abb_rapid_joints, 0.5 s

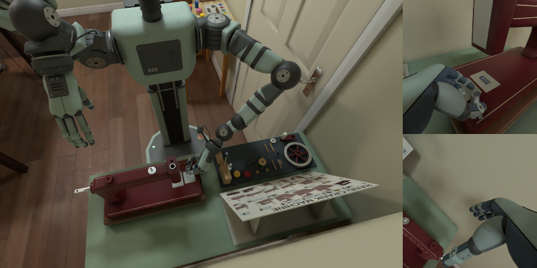R joints 161 38 65 111 78 -24 -21, 438 -185 478, 0 0 -100, 100 0 0, 81, tips 13 -10 103, 18 89 104, 3 90 105, -11 90 102. L joints 90 37 35 113 -25 17 -39, 421 20 75, -17 -75 -64, -98 21 1, 18, tips 13 -18 104, 13 -60 105, 6 -37 62, -8 -34 55. Torso joints 782. Base. Camera 750 -7 849, -52 13 -85, 24 97 0
T_ROB_R: MoveAbsJ [161.2,38.1,64.7,110.8,77.7,-23.5,-20.6], vmax, fine, tool0;
T_ROB_R: g_MoveTo 80.6;
T_ROB_R: Set_thumb [12.5,-10.3,103.3];
T_ROB_R: Set_index [17.8,89.0,104.3];
T_ROB_R: Set_middle [3.3,89.6,105.3];
T_ROB_R: Set_ring [-10.5,89.9,102.2];
T_ROB_L: MoveAbsJ [89.7,37.2,34.9,113.3,-25.2,17.2,-39.1], vmax, fine, tool0;
T_ROB_L: g_MoveTo 17.8;
T_ROB_L: Set_thumb [12.7,-18.1,104.2];
T_ROB_L: Set_index [12.8,-60.4,104.8];
T_ROB_L: Set_middle [5.5,-36.6,62.3];
T_ROB_L: Set_ring [-8.3,-33.6,54.9];
Set_torso [782.4];
Set_base [0.0,0.0,0.0];

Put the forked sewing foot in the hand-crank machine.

T_ROB_L: MoveAbsJ [89.7,37.2,34.9,113.4,-25.2,17.3,-39.2], vmax, fine, tool0;
T_ROB_L: g_MoveTo 9.9;
T_ROB_L: Set_thumb [12.8,-24.2,104.2];
T_ROB_L: Set_index [12.9,-55.6,104.8];
T_ROB_L: Set_middle [5.5,-36.8,61.8];
T_ROB_L: Set_ring [-8.4,-33.7,54.3];
Set_base [-0.1,0.0,0.0];
